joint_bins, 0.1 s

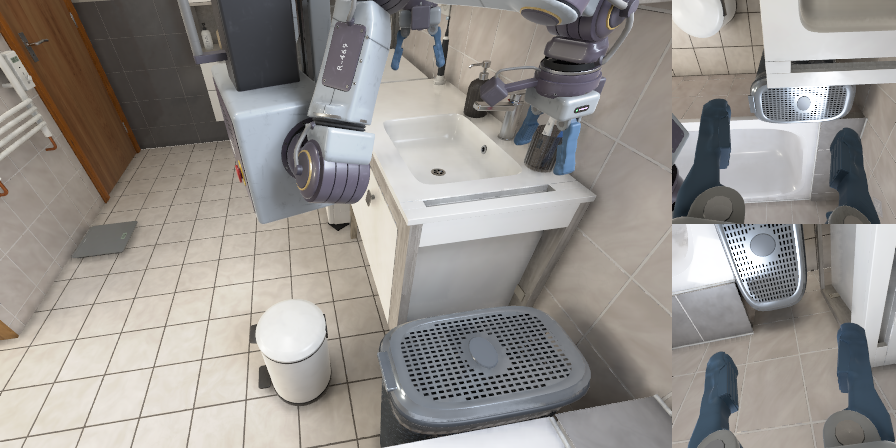R joints 161 -18 -62 105 -70 -57 -162, 319 -338 1147, 11 0 -99, 17 98 2, 72. L joints 160 -9 64 71 74 -77 48, 306 -24 1198, 2 -9 -100, 86 -51 6, 72. Torso joints 692. Base. Camera -108 -628 1387, 26 72 -65, 92 -38 -4

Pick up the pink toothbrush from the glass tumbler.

128 128 128 128 128 128 128 255 128 128 129 128 128 128 128 255 128 137 140 119
